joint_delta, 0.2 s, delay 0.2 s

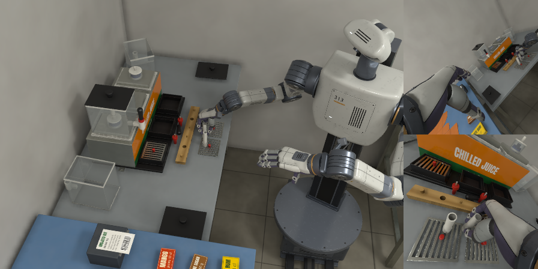R joints -38 12 51 128 13 -75 59, 211 -570 36, 21 3 -98, 11 -99 0, 12, tips 15 31 125, 24 58 126, 7 58 126, -10 40 66, -21 39 59. L joints 84 7 -42 69 97 -82 -30, 573 -88 458, 0 -36 -93, 0 93 -36, 96, tips 15 12 123, 21 -106 124, 4 -106 125, -13 -107 122, -28 -104 102. Torso joints 620. Base. Camera 1433 153 1527, -59 -35 -73, -52 85 1

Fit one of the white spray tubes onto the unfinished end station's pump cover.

R498512518522518469499488t501510498i499495498m499495498r500500495l501501496 B500500500
